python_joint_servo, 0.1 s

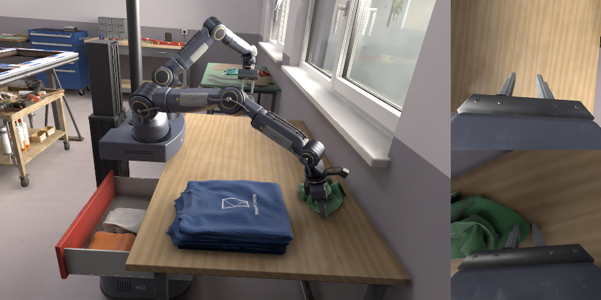R joints 16 76 -41 31 35 52 -22, 705 -467 818, 34 -1 -94, -25 -97 -8, 25. L joints -7 43 -60 74 39 87 -142, 489 376 1011, -1 -42 -91, -100 2 0, 43. Torso joints 541. Base. Camera 320 -1348 1421, 4 91 -41, 100 -1 7
right.servo_j([0.274, 1.326, -0.721, 0.536, 0.620, 0.910, -0.387])
right.gripper.move(0.025)
left.servo_j([-0.123, 0.752, -1.051, 1.292, 0.689, 1.512, -2.471])
left.gripper.move(0.043)
torso.move(0.541)
base.move(0.000, 0.000, 0.000)

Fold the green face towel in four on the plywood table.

right.servo_j([0.272, 1.329, -0.721, 0.534, 0.618, 0.910, -0.382])
right.gripper.move(0.017)
